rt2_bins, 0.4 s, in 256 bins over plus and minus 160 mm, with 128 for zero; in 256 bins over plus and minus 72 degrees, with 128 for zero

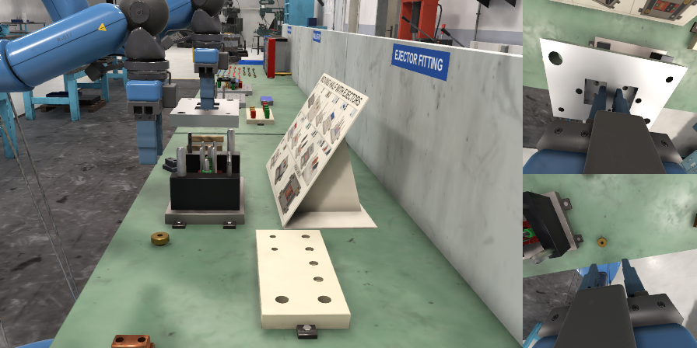R 442 -223 181, 0 0 -100, 0 -100 0, 44. L 519 64 214, -1 0 -100, -1 -100 0, 17. Base. Camera 588 -1006 398, 5 95 -31, 100 -4 2

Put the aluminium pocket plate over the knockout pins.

0 128 128 128 128 128 128 136 131 96 121 128 128 128 255 128 128 128
